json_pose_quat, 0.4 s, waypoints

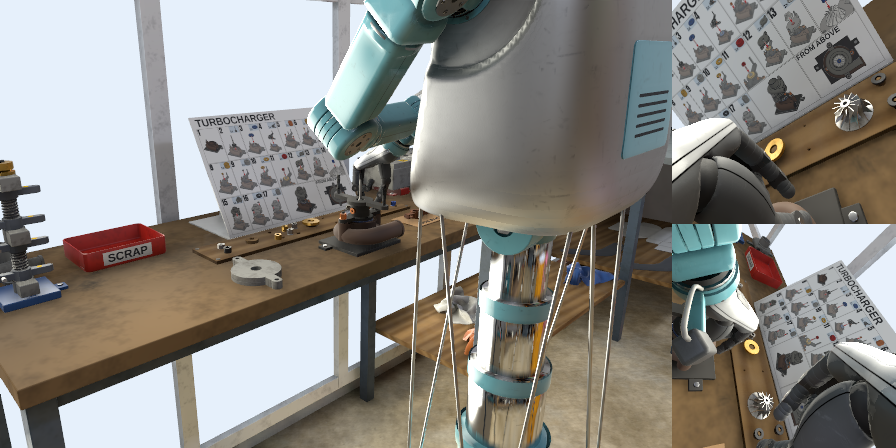R 404 -216 202, 0 0 -100, 71 70 0, 11, tips 15 29 124, 15 65 125, 6 44 75. L 408 -65 86, 0 0 -100, -95 -33 0, 7, tips 17 -32 124, 15 -64 126, 6 -44 74. Base. Camera -414 838 406, 69 -66 -30, -69 -72 0
{"right": {"position": [0.404, -0.216, 0.202], "rotation": [0.001, 0.387, 0.922, 0.001], "gripper": 0.011, "thumb": [0.015, 0.029, 0.124], "index": [0.015, 0.065, 0.125], "middle": [0.006, 0.044, 0.075]}, "left": {"position": [0.408, -0.065, 0.086], "rotation": [0.001, -0.814, 0.580, -0.001], "gripper": 0.007, "thumb": [0.017, -0.032, 0.124], "index": [0.015, -0.064, 0.126], "middle": [0.006, -0.044, 0.074]}, "base": [0.000, 0.000, 0.000]}

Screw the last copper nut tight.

{"right": {"middle": [0.006, 0.044, 0.074]}, "left": {"position": [0.394, -0.053, 0.086], "gripper": 0.010, "thumb": [0.014, -0.029, 0.125], "index": [0.015, -0.063, 0.126]}}
